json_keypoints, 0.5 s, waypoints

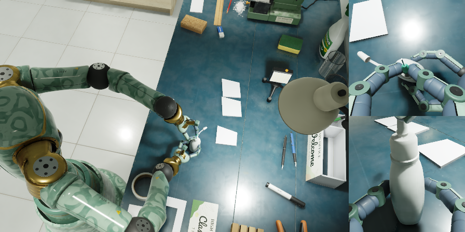R 492 -215 42, 92 28 -27, 29 -96 0, 23, tips 0 -17 96, 0 17 97. L 495 -213 101, 40 -43 -81, -82 -56 -11, 2, tips 0 5 95, 0 -7 96. Camera 200 -547 991, 27 42 -87, 84 -54 0
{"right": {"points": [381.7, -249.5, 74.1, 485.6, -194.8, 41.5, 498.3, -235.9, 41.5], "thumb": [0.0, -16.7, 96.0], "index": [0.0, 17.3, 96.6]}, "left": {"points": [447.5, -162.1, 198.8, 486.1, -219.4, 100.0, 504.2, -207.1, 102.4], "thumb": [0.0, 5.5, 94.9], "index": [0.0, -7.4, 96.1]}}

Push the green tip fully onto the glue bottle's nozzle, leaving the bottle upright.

{"right": {"points": [381.8, -249.6, 73.8, 487.9, -202.0, 41.2, 496.3, -229.0, 41.1], "thumb": [0.0, -3.8, 90.5], "index": [0.0, -3.2, 88.2]}, "left": {"points": [440.3, -167.9, 192.1, 487.0, -219.4, 93.8, 503.2, -208.3, 97.7], "thumb": [0.0, -19.6, 74.3], "index": [0.0, 28.6, 56.1]}}
